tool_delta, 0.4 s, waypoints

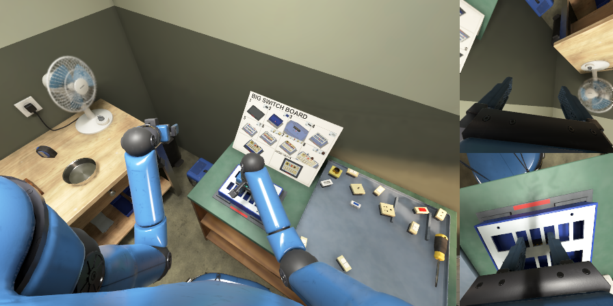R 75 784 372, 0 100 0, -83 0 56, 45. L -243 535 502, -7 62 78, -100 0 -9, 94. Base. Camera 854, 0 80 60, 100 0 0

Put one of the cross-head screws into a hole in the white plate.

R491420465500500518479 L500500500
